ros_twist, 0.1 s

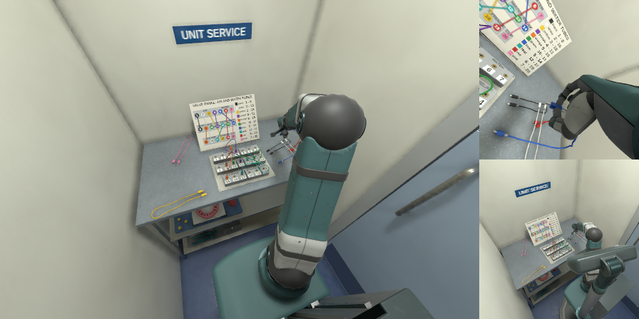R 580 -290 214, 8 -31 -95, 97 -20 15, 0, tips 18 35 106, 20 57 108, 7 44 63. Base. Head -19 47. Camera 15 147 740, 65 -22 -73, -32 -95 0

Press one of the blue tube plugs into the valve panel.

twist: {linear: {x: 0.106, y: 0.149, z: -0.018}, angular: {x: -0.99, y: 0.22, z: 1.20}}
gripper: {position: 0.000}
thumb: {thumb_x: 0.000, thumb_y: 0.000, thumb_z: 0.000}
index: {index_x: 0.000, index_y: 0.000, index_z: 0.000}
middle: {middle_x: 0.000, middle_y: 0.000, middle_z: 0.000}
cmd_vel: {linear: {x: 0.000, y: 0.000}, angular: {z: 0.00}}
head: {pan: 0.00, tilt: 0.00}
